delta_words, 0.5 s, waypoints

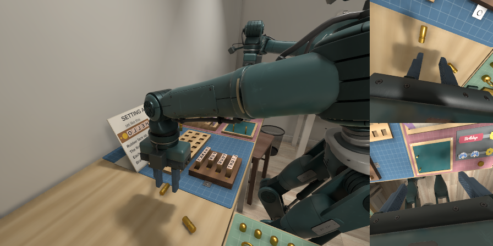R 273 156 791, 0 100 0, 38 0 92, 110. L -47 324 351, 0 100 -1, 92 0 -38, 35. Base. Camera 387, 0 40 91, 100 1 0

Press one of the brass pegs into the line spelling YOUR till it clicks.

R right 0 L right 13 down 2 near 16 tipnear 7 ccw 53 B500500500
